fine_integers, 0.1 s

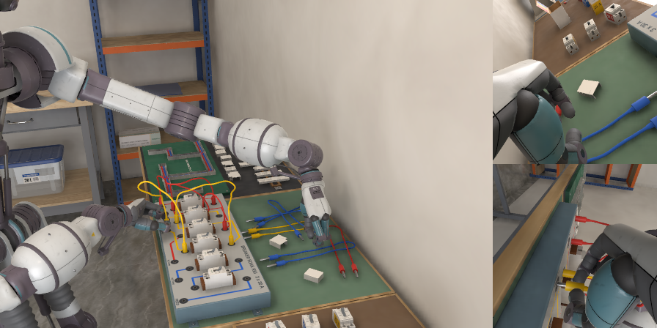R 413 149 74, 78 46 -43, -45 88 12, 0, tips 25 43 132, 27 70 134, 8 56 78. L 849 145 54, 2 -3 -100, -50 86 -4, 9, tips 24 -38 133, 26 -79 136, 8 -55 93. Base. Camera 1005 -1167 843, -24 89 -38, 97 24 -4
41256,14935,7428,-4067,20014,4187,0,2458,4315,13218,2728,7003,13424,849,5580,7821,84904,14542,5429,-8168,30242,-563,862,2377,-3791,13315,2598,-7923,13552,835,-5463,9315,0,0,0

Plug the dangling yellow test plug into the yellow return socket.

41156,14920,5926,-4057,20034,4193,0,2927,6266,12368,3225,5039,12092,847,5582,7810,84869,14528,5399,-8166,30246,-565,869,2389,-3742,13327,2639,-7907,13580,829,-5472,9335,15,1,0
